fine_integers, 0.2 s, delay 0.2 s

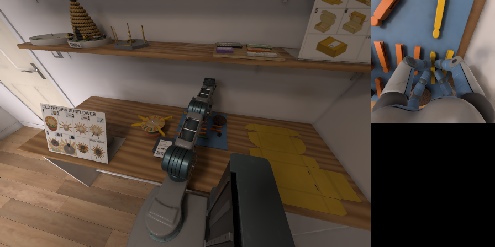R -31 -713 38, 1 -5 -100, -60 -80 3, 18, tips 0 -18 157, 19 0 158, 0 19 158, -20 0 157. Base. Head -78 44. Camera -42 82 673, 15 -70 -69, -98 -21 0
-3127,-71295,3783,29376,-9868,420,1810,0,-1836,15742,1875,0,15763,0,1874,15753,-1989,0,15711,0,0,0,-13614,7672

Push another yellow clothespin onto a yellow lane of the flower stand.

-3135,-71403,3706,29333,-10019,426,339,0,-1011,15751,985,0,15771,0,1086,15761,-1359,0,15716,-5,-1,-1,-13602,7672
